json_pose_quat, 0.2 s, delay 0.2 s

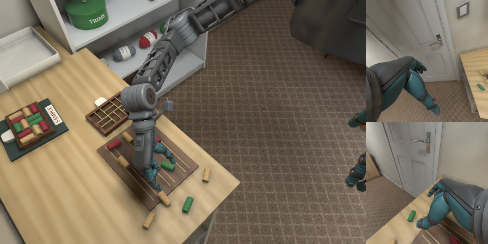R 582 -276 147, -6 53 -84, 99 13 1, 50, tips 15 2 124, 15 91 125, 6 44 75, -10 40 67. L 493 54 454, 5 -11 -99, -98 -19 -3, 96, tips 15 12 123, 21 -106 124, 4 -106 125, -13 -107 122. Base. Camera 808 -76 817, -49 -30 -82, -52 85 -1
{"right": {"position": [0.582, -0.276, 0.147], "rotation": [0.208, -0.631, -0.724, -0.188], "gripper": 0.050, "thumb": [0.015, 0.002, 0.124], "index": [0.015, 0.091, 0.125], "middle": [0.006, 0.044, 0.075], "ring": [-0.010, 0.040, 0.067]}, "left": {"position": [0.493, 0.054, 0.454], "rotation": [0.025, 0.769, -0.636, 0.055], "gripper": 0.096, "thumb": [0.015, 0.012, 0.123], "index": [0.021, -0.106, 0.124], "middle": [0.004, -0.106, 0.125], "ring": [-0.013, -0.107, 0.122]}, "base": [0.000, 0.000, 0.000]}

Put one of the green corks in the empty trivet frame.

{"right": {"position": [0.600, -0.235, 0.079], "rotation": [0.250, -0.617, -0.714, -0.217], "gripper": 0.051, "index": [0.015, 0.092, 0.125], "middle": [0.006, 0.044, 0.074], "ring": [-0.010, 0.041, 0.066]}}
